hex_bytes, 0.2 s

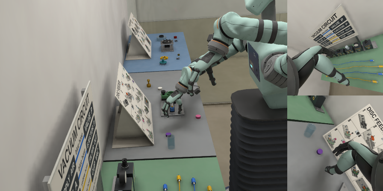R 82 828 1514, 1 100 1, -95 1 -31, 47, tips 13 10 104, 20 69 105, 5 69 105. L 151 481 1041, 0 100 0, 83 0 56, 81, tips 13 10 103, 18 -89 104, 3 -90 105. Base. Camera 922, -3 43 90, 100 7 0

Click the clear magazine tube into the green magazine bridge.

A749487EF8027F87DA6A7800800800800800800800800800800800800800800800000800800800800800800800800800800800800
